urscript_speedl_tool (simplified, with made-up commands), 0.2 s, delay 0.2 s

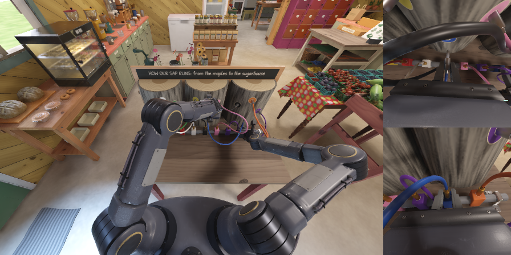R 349 693 575, 0 50 87, 100 0 0, 19. L 102 595 575, 0 86 51, 100 1 -1, 14. Base. Head 0 50. Camera 772, 0 77 64, 100 0 0

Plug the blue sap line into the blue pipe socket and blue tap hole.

right: speedl(in_tool([0.043, 0.000, -0.021, 0.00, 0.00, 0.00]), a=5)
right: rq_move(210)
left: speedl(in_tool([0.000, 0.000, 0.000, 0.00, 0.00, 0.00]), a=5)
left: rq_move(255)
set_base([0.000, 0.000, 0.00])
set_head([0.00, 0.00])
